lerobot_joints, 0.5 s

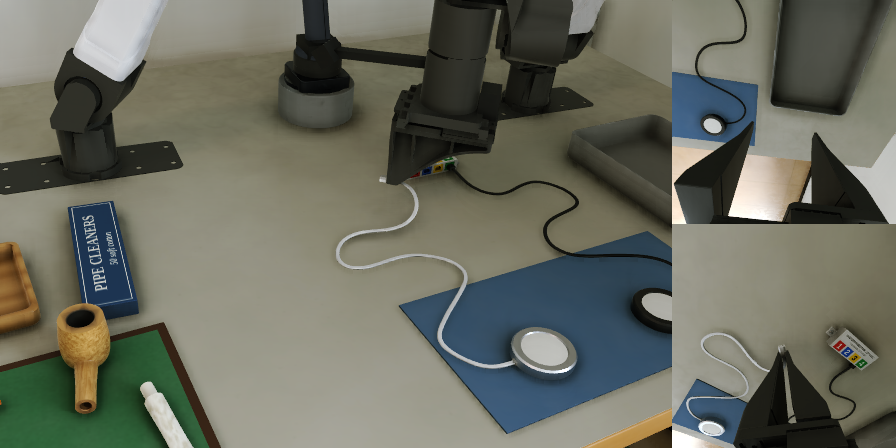R joints 58 28 87 65 90 4, 242 -7 43, 0 -1 -100, -80 60 -1, 7. L joints 1 25 73 82 90 1, 398 296 126, 0 0 -100, -2 100 0, 75. Camera 837 -354 439, -75 35 -56, 39 92 6
{"right_j1.pos": 57.7, "right_j2.pos": 28.2, "right_j3.pos": 87.3, "right_j4.pos": 65.3, "right_j5.pos": 90.3, "right_j6.pos": 4.5, "right_grip.pos": 9, "left_j1.pos": 0.6, "left_j2.pos": 25.1, "left_j3.pos": 72.8, "left_j4.pos": 82.3, "left_j5.pos": 90.2, "left_j6.pos": 1.5, "left_grip.pos": 100}

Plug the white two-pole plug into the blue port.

{"right_j1.pos": 58.9, "right_j2.pos": 37.5, "right_j3.pos": 74.8, "right_j4.pos": 68.1, "right_j5.pos": 90.3, "right_j6.pos": 49.0, "right_grip.pos": 0, "left_j1.pos": 0.6, "left_j2.pos": 25.1, "left_j3.pos": 72.8, "left_j4.pos": 82.3, "left_j5.pos": 90.2, "left_j6.pos": 1.5, "left_grip.pos": 100}
